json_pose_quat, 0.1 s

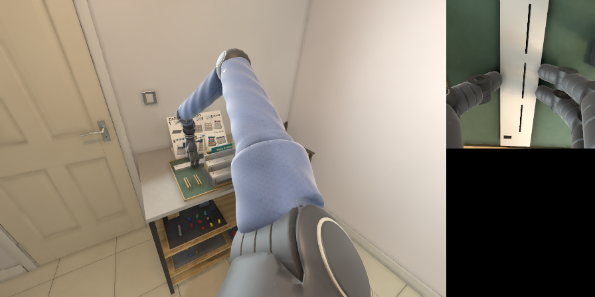R 721 -832 30, 0 0 -100, -82 57 0, 43, tips 0 -35 176, 15 30 177, -15 30 177. Base. Head -62 28. Camera 98 -89 653, 41 -77 -48, -88 -47 0
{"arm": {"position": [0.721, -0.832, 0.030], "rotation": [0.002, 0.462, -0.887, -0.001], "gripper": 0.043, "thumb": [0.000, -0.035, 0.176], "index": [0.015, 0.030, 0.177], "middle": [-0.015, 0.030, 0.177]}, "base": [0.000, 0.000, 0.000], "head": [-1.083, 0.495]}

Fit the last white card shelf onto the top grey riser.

{"arm": {"position": [0.720, -0.831, 0.028], "rotation": [0.004, 0.462, -0.887, -0.006], "gripper": 0.028, "thumb": [0.000, -0.005, 0.166], "index": [0.015, 0.010, 0.171], "middle": [-0.015, 0.010, 0.171]}, "head": [-1.082, 0.495]}
